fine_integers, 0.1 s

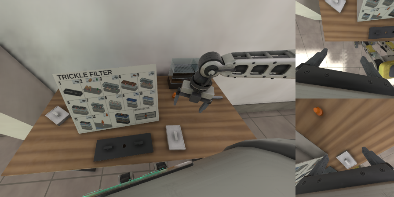R 310 -264 131, -5 3 -100, -59 -81 0, 104. L 260 391 301, 0 0 -100, -40 -91 0, 104. Base. Head -15 52. Camera 112 -19 512, 60 -16 -79, -26 -97 0
31020,-26429,13051,-29712,9648,851,10442,25987,39053,30073,-30730,6481,-1,10442,0,0,0,-2605,9074

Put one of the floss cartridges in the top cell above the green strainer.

28025,-23614,11271,-30141,7492,1981,10442,26020,39061,30133,-30731,6478,-8,10442,-2,7,3,-2603,9076
